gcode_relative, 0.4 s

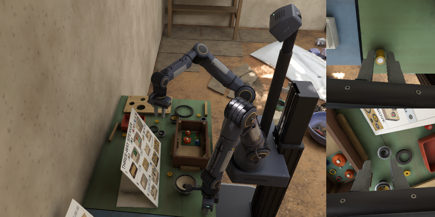R 518 -41 199, 0 0 -100, 93 -36 0, 30. L 261 396 23, 0 0 -100, -9 -100 0, 19. Base. Camera 386 1191 1209, 7 -79 -61, -100 -10 1

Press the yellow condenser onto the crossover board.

T2 G91 G1 X0.0 Y0.4 Z2.4 A0.0 B0.0 C0.0 S0.4
